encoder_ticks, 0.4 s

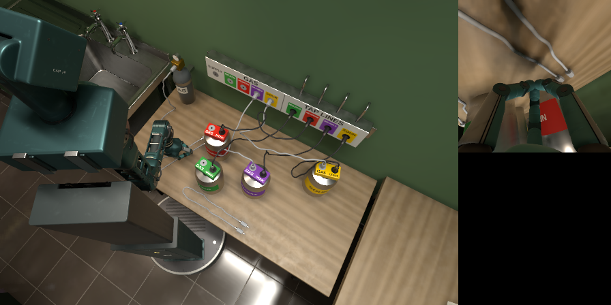R joints 6 -8 90 -4 -101 44, 302 -107 54, 13 -53 -84, 68 -57 47, 0, tips 0 -8 150, 7 4 152, -7 4 152. Torso joints 822. Base. Camera -261 -323 1293, 41 1 -91, -3 -100 -2
2117,1956,3068,1999,902,2551,0,0,-8,150,7,4,152,-7,4,152,822,0,0,2048

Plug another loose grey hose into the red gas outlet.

2128,1964,3053,1992,911,2541,4,0,-11,152,8,5,153,-8,4,153,822,0,0,2048
